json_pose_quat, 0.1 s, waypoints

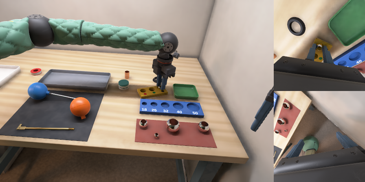R 703 -452 1106, 0 0 -100, 0 -100 0, 110. L 954 -11 889, 0 0 -100, -32 -95 0, 24. Camera 369 -365 1346, 61 53 -59, 67 -74 4
{"right": {"position": [0.703, -0.452, 1.106], "rotation": [0.001, -1.000, 0.000, 0.001], "gripper": 0.110}, "left": {"position": [0.954, -0.011, 0.889], "rotation": [0.001, 0.987, -0.160, 0.002], "gripper": 0.024}}

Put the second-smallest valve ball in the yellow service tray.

{"right": {"position": [0.704, -0.451, 1.106], "rotation": [0.000, -1.000, 0.000, 0.001]}, "left": {"position": [0.954, -0.012, 0.889], "rotation": [-0.002, 0.988, -0.155, 0.001], "gripper": 0.037}}
